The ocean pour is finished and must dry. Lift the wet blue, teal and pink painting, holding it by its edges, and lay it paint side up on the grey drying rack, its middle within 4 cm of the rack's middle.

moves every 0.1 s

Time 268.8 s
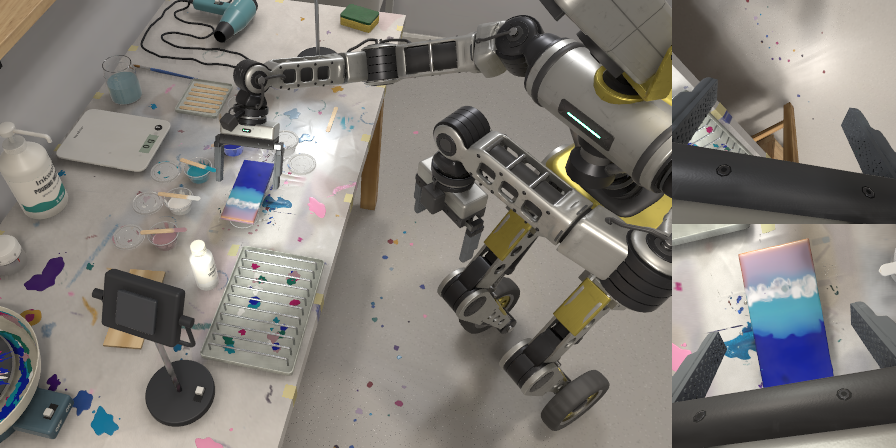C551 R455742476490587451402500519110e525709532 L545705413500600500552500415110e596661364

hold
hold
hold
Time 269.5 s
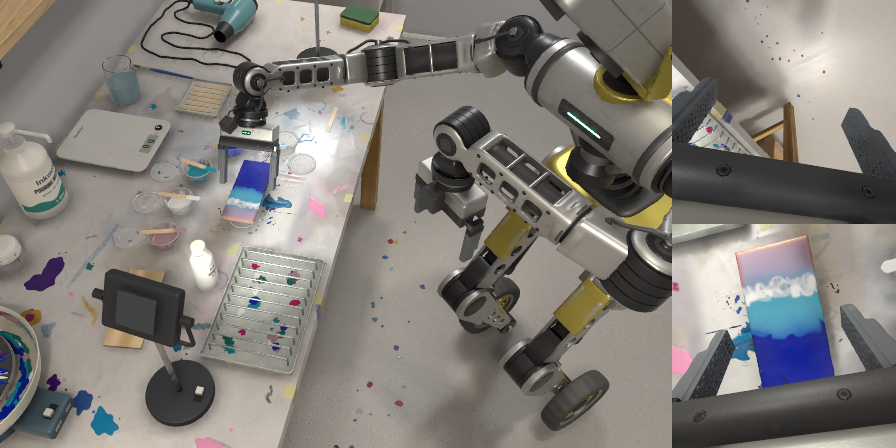C551 R455744476490587451402500520094e525709531 L545705413500600500552500415110e596661364

R501510499
R501511499
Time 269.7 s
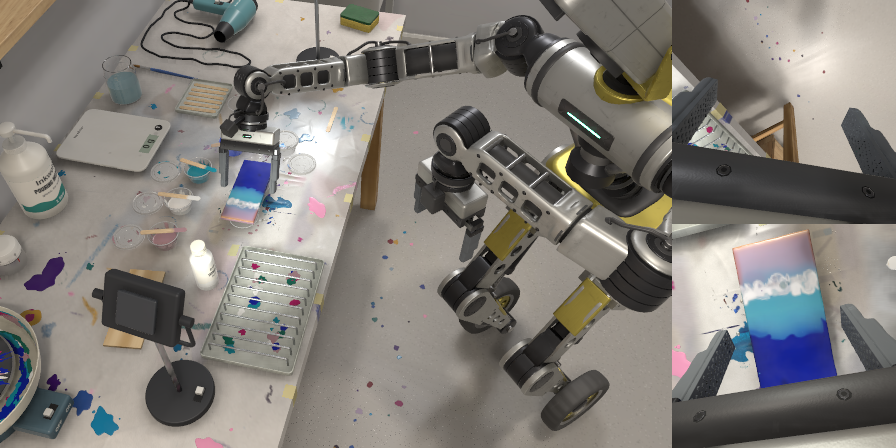C551 R455745476491587451402501520094e526710531 L545705413500600500552500415110e596661364

R500508499
R500505500
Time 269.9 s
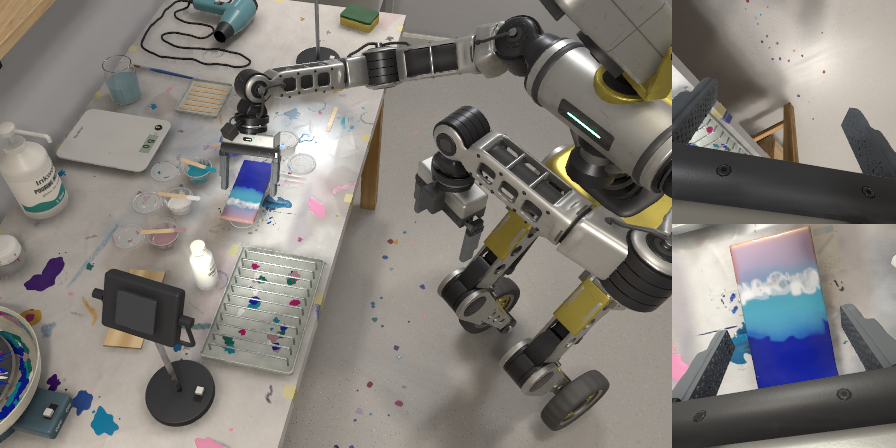C551 R455747476491587451402500520094e526711531 L545705413500600500552500415110e596661364

R500503500
hold
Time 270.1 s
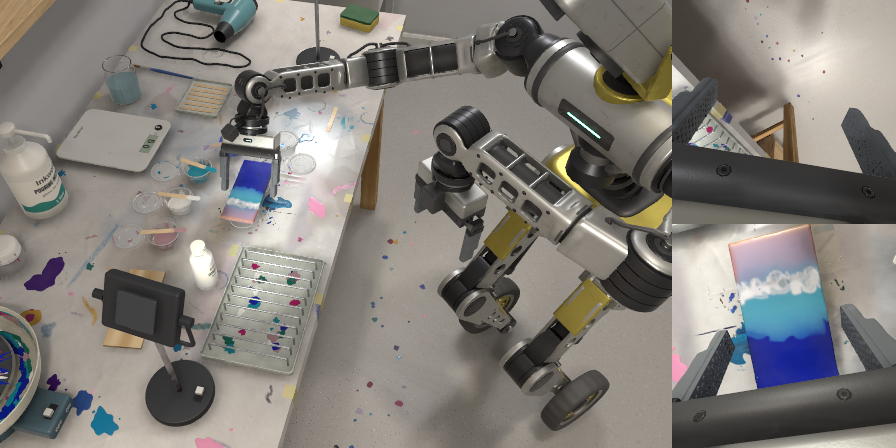C551 R456748476491587451402500520094e526711531 L545705413500600500552500415110e596661364

hold
hold
R500500501500500500471
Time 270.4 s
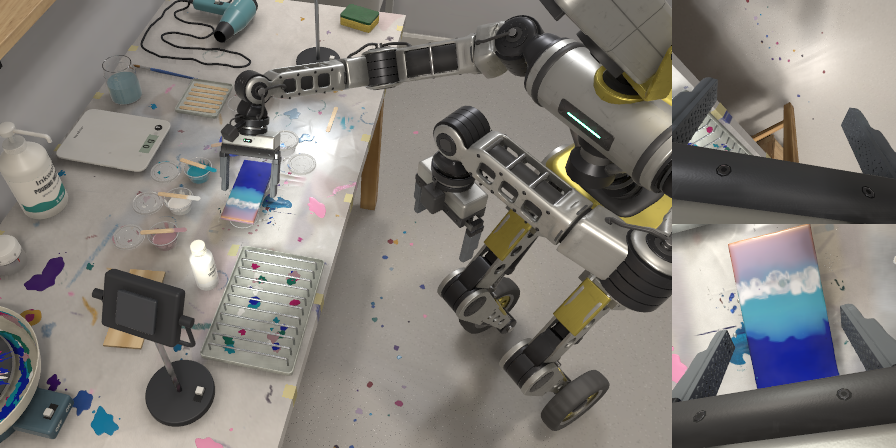C551 R456748476491587451402500520094e526711531 L545705413500600500552500415110e596661364

hold
hold
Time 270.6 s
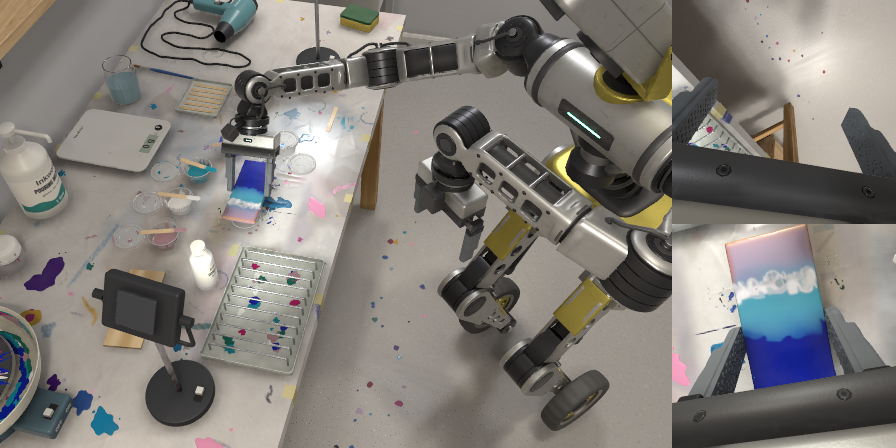C551 R456748476491587451402500520069e526711531 L545705413500600500552500415110e596661364

hold
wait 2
R500497499
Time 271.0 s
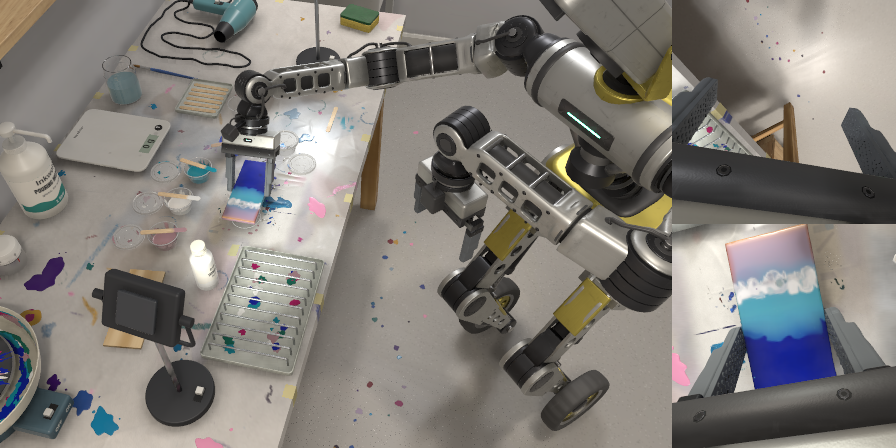C551 R456748476491587451402500520069e526711531 L545705413500600500552500415110e596661364

R500494499
R501489496
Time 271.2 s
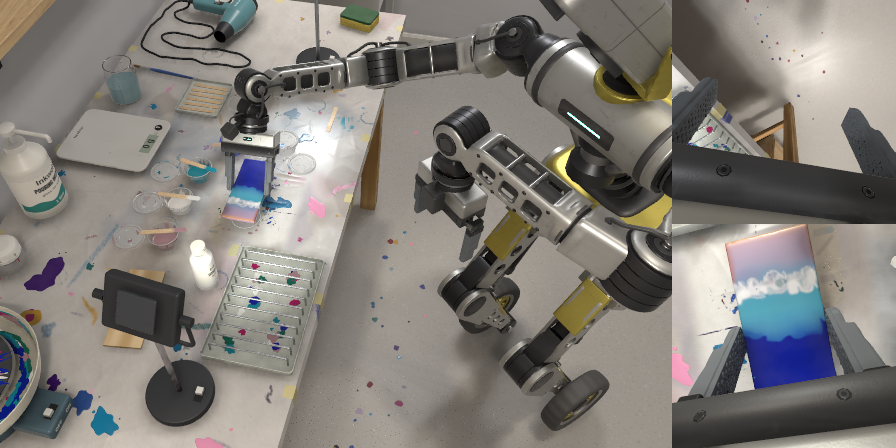C551 R455747476491587451402500520069e526710531 L545705413500600500552500415110e596661364

R502483491
R504480481
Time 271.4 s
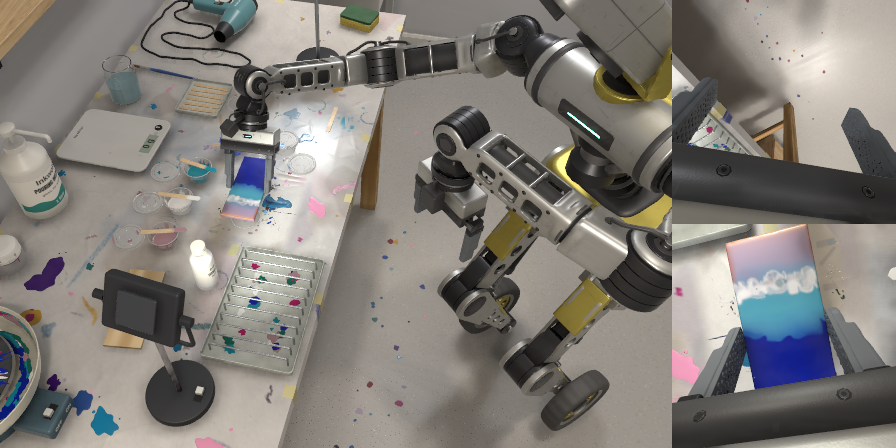C551 R456744474490587451402500520069e525709531 L545705413500600500552500415110e596661364

R506481470
R509484460500501500500
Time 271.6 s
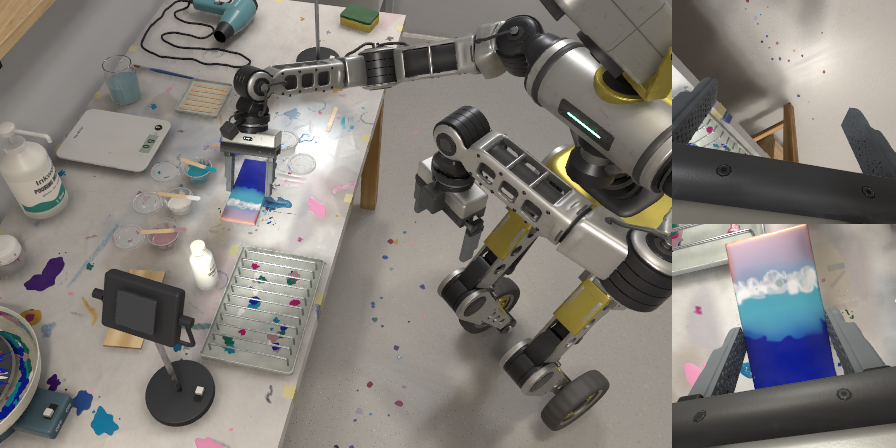C551 R458739466490587451402500520069e524709528 L545705413500600500552500415110e596661364

R510488453
R511492449
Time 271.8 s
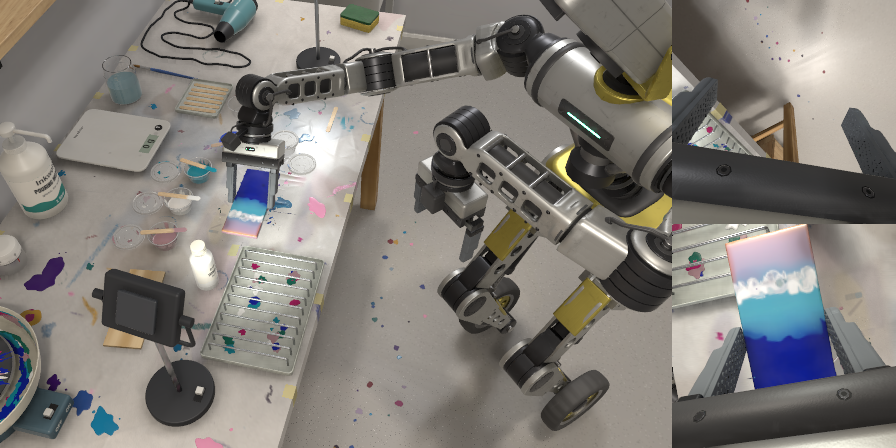C551 R460736455490587451402500521069e523708523 L545705413500600500552500415110e596661364

R511496448
R511499449
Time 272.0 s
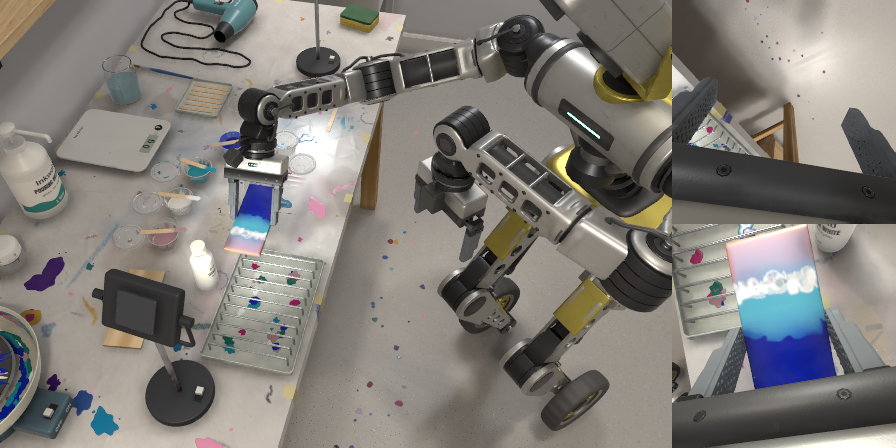C551 R462736446490587451402500521069e521708516 L545705413500600500552500415110e596661364

R511501449499501500500
R511504450
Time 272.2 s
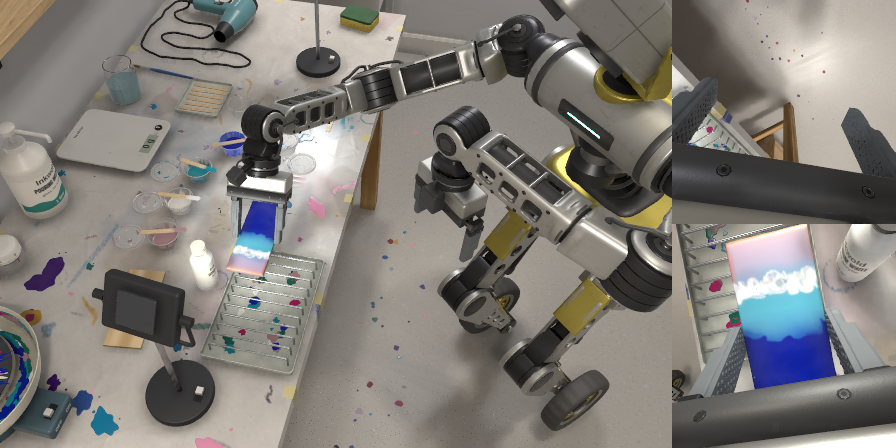C551 R464736435490587451402501521069e521708509 L545705413500600500552500415110e596661364

R510508451500501501500e503502463
R509511455
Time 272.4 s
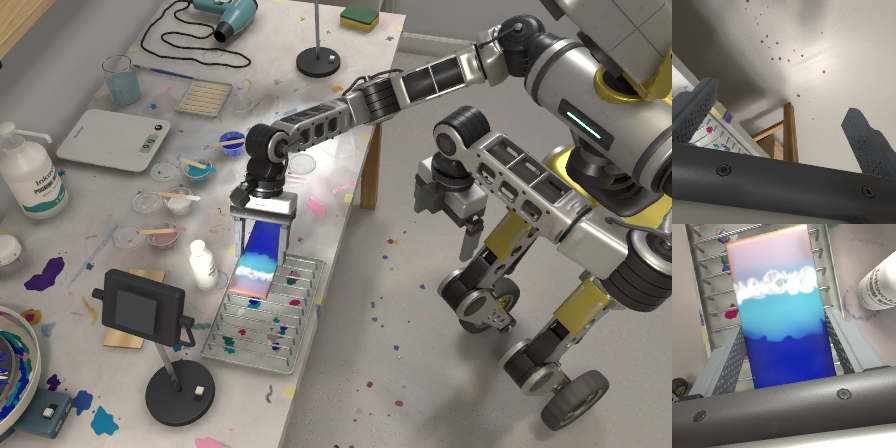C551 R466738425489587451402500522069e521708501 L545705413500600500552500415110e596661364

R508515462
R506517473
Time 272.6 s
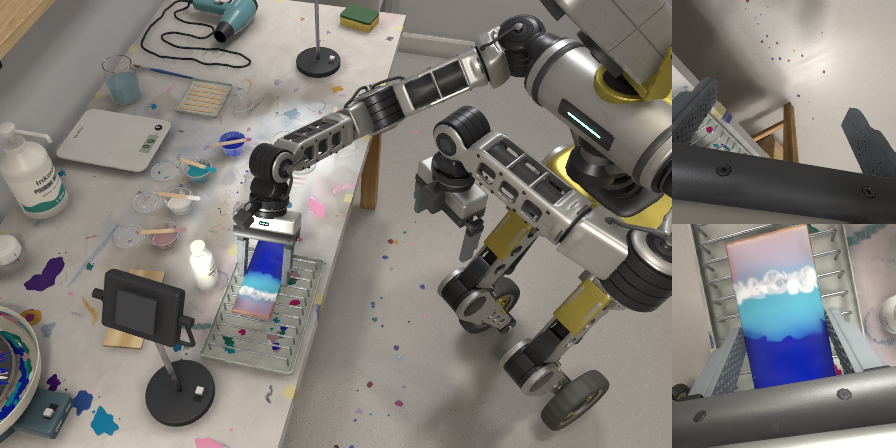C551 R468742414489587451402500522069e522708494 L545705413500600500552500415110e596661364

R504518482
R502517491500501500500
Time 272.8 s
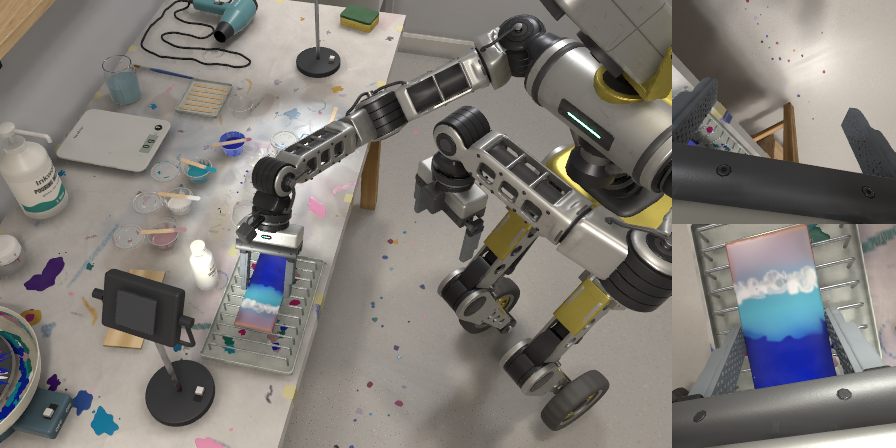C551 R469746411489587451402500522069e523709491 L545705413500600500552500415110e596661364

R501512497
R500507499
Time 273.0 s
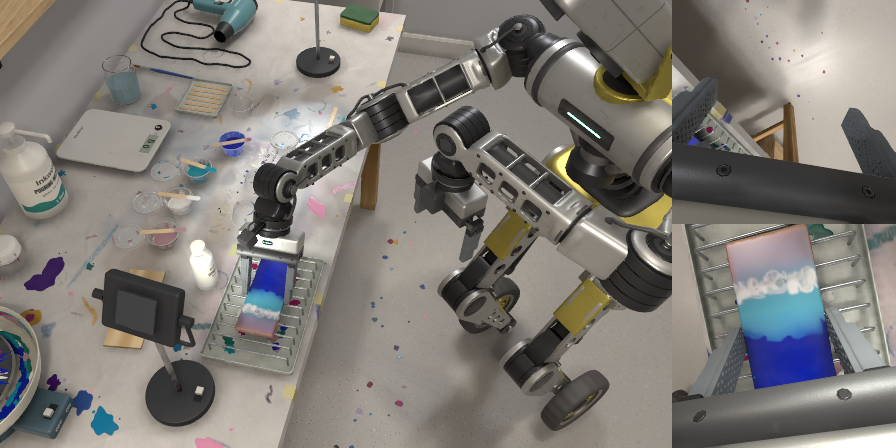C551 R469748411488587451403500523069e524710490 L545705413500600500552500415110e596661364

R500505500
hold
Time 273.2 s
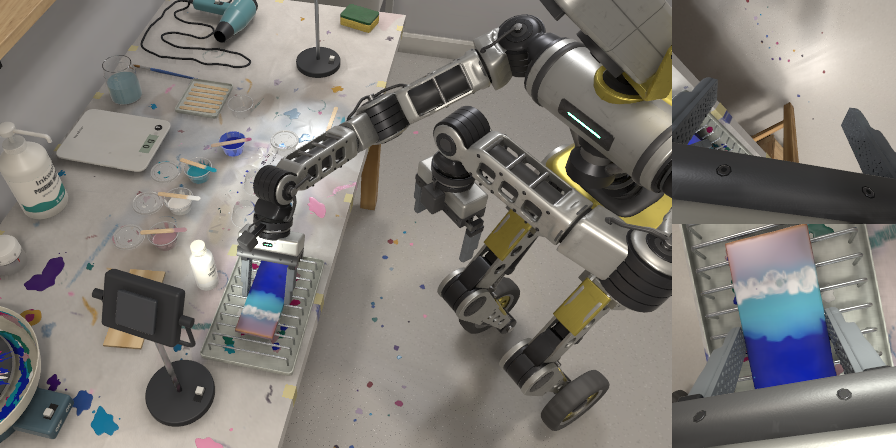C551 R469749411489587451403500523069e524710490 L545705413500600500552500415110e596661364

R500501500
hold
hold
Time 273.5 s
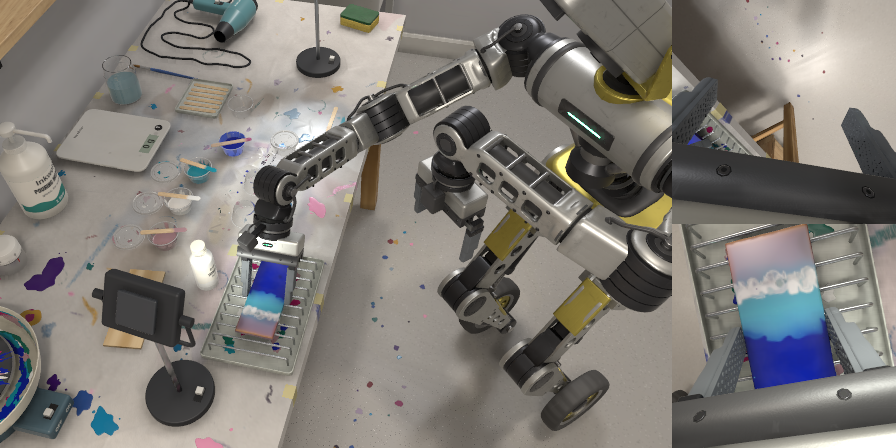C551 R469749411489587451403500523069e524710490 L545705413500600500552500415110e596661364

R500500500500500500525
hold
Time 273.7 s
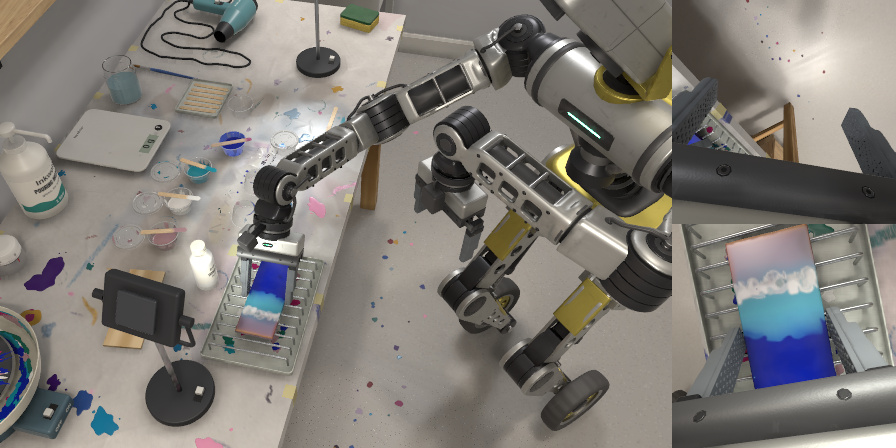C551 R469749411489587451403500523071e524710490 L545705413500600500552500415110e596661364

hold
hold
R500499500
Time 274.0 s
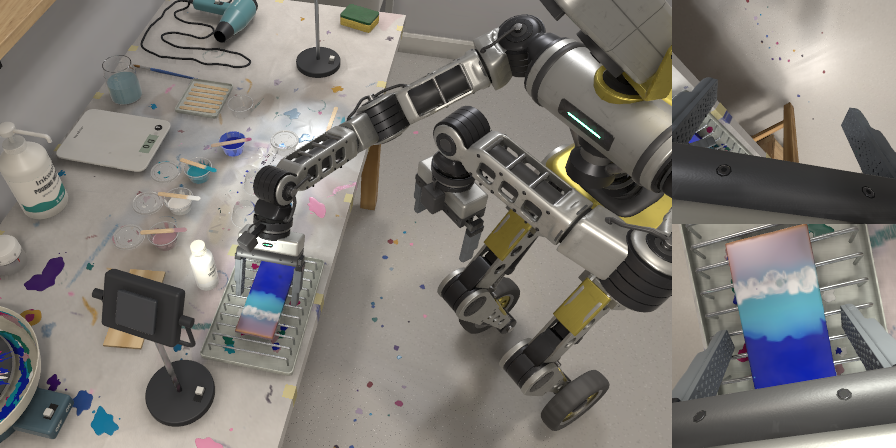C551 R469749411489587451403500523094e524710490 L545705413500600500552500415110e596661364

R500494500
R500486501
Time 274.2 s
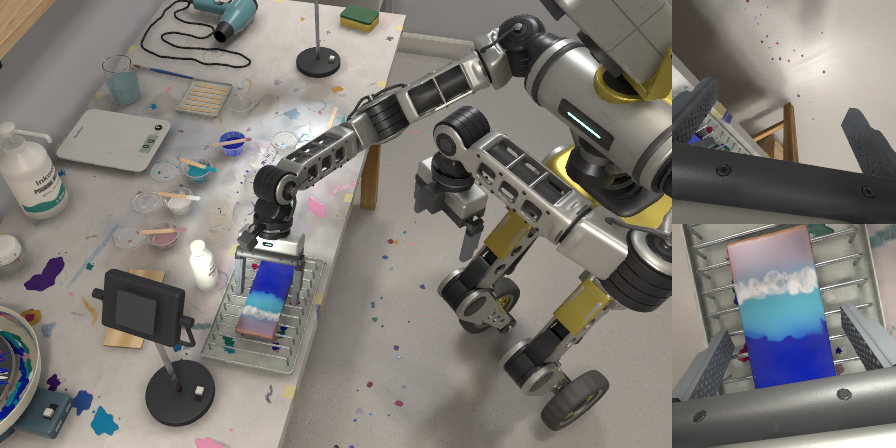C551 R469749411489587451403500523094e524710490 L545705413500600500552500415110e596661364

R501473502
R501463503
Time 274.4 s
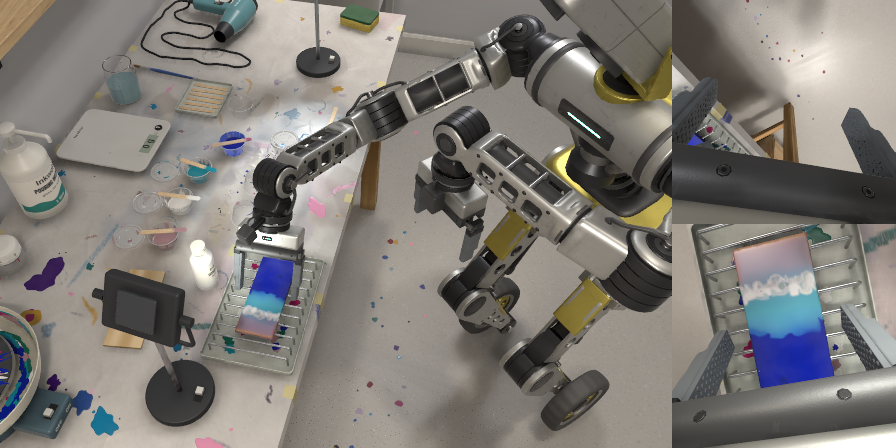C551 R469743411488587451403500523094e523708491 L545705413500600500552500415110e596661364

R501458505
R501460506
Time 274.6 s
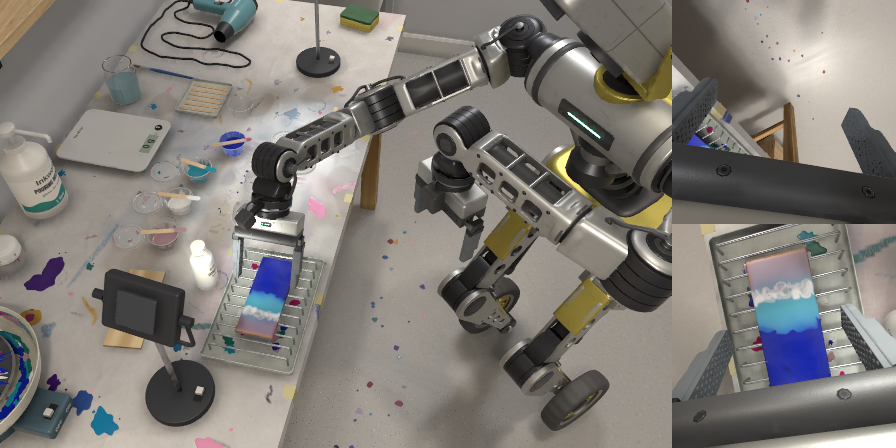C551 R470736412488587451403500523094e522705492 L545705413500600500552500415110e596661364

R501470505
R501481503
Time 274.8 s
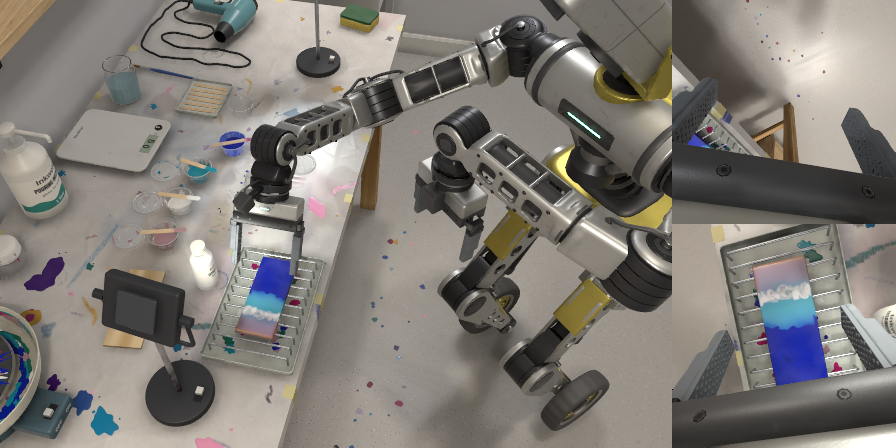C551 R470728413488587451403500523094e521702492 L545705413500600500552500415110e596661364

R500491501
hold
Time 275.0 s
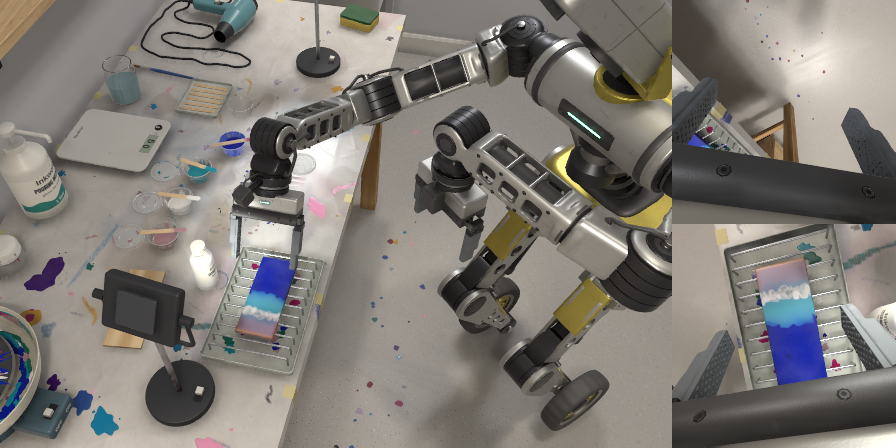C551 R470724414488587451403500523094e520700492 L545705413500600500552500415110e596661364

hold
hold
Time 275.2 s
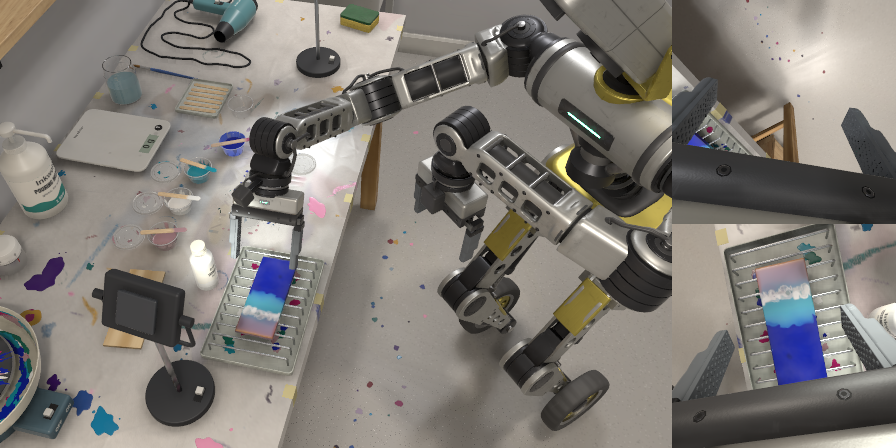C551 R470724413489587451403500523094e520700492 L545705413500600500552500415110e596661364

hold
hold
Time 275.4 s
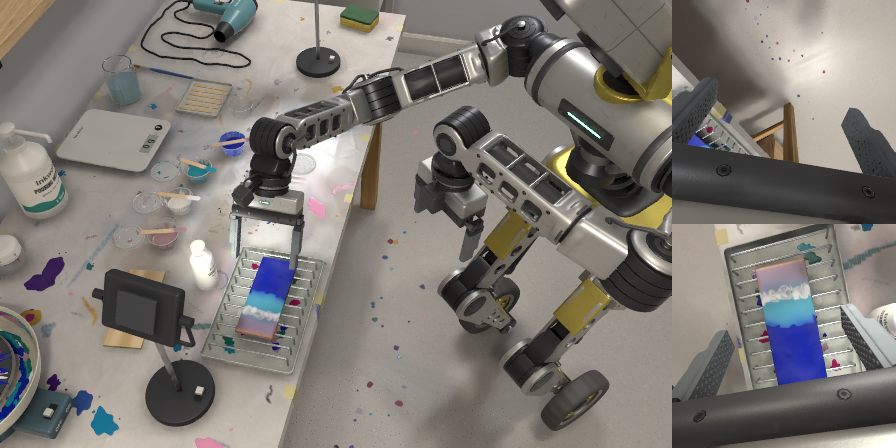C551 R470724413489587451403500523094e520700492 L545705413500600500552500415110e596661364

hold
hold
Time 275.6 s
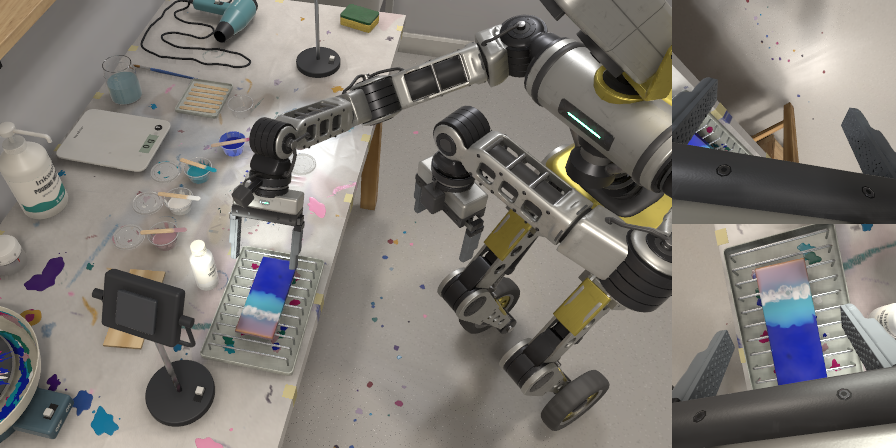C551 R470724413489587451403500523094e520700492 L545705413500600500552500415110e596661364

hold
hold
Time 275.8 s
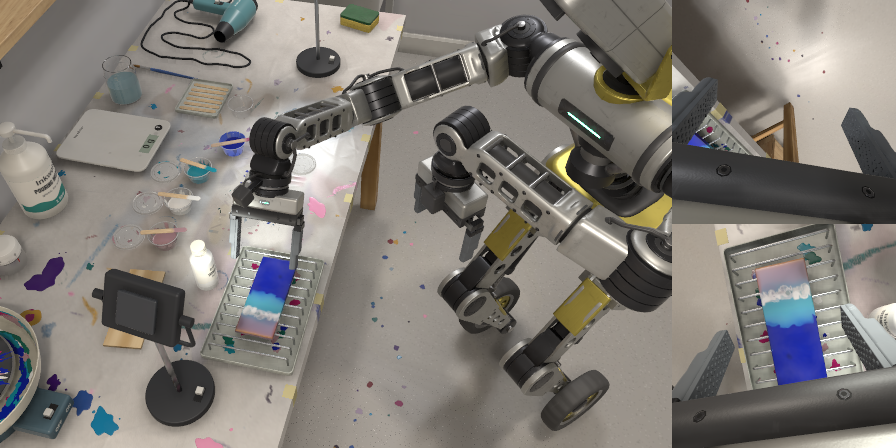C551 R470724413489587451403500523094e520700492 L545705413500600500552500415110e596661364

done
